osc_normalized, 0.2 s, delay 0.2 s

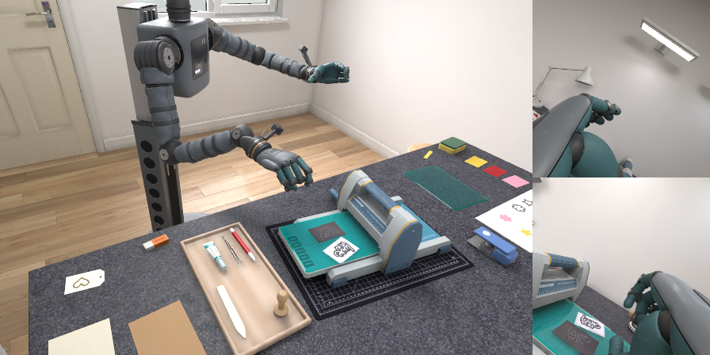R 544 -365 148, 61 -29 -74, 59 -46 67, 24, tips 17 20 107, 16 73 108, 6 43 74, -10 40 65, -22 39 60. L 529 106 300, 1 -100 2, -91 -2 -42, 96, tips 15 12 123, 21 -106 124, 4 -106 125, -13 -107 122, -28 -104 102. Camera 609 -1046 636, -19 81 -56, 96 26 5

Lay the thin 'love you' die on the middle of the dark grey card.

done
